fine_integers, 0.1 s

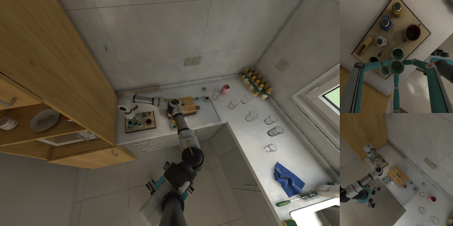R 605 -162 120, -1 0 -100, -92 38 1, 42, tips 0 -27 199, 23 13 199, -24 14 199. Base. Head -46 59. Camera 52 -57 1073, 36 -37 -86, -72 -70 0
60478,-16225,12039,17442,-26049,-116,4154,0,-2673,19877,2331,1327,19926,-2411,1414,19929,0,0,0,-7991,10263

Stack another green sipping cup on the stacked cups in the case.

64302,-11817,10937,17024,-26455,-25,2681,0,-1764,19674,845,538,19526,-938,559,19496,3,-3,-2,-7981,10260
